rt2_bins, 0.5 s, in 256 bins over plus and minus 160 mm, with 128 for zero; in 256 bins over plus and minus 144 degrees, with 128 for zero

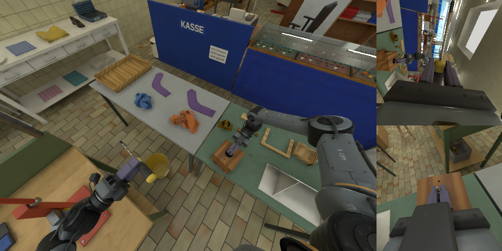R 354 -372 143, -28 77 -57, 94 34 0, 9. L 408 84 430, 42 -90 9, -3 8 100, 27. Base. Camera 222 -29 875, 48 -22 -85, -42 -91 0

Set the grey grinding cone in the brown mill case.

0 128 128 128 128 128 128 173 128 128 128 128 128 128 255 128 128 128
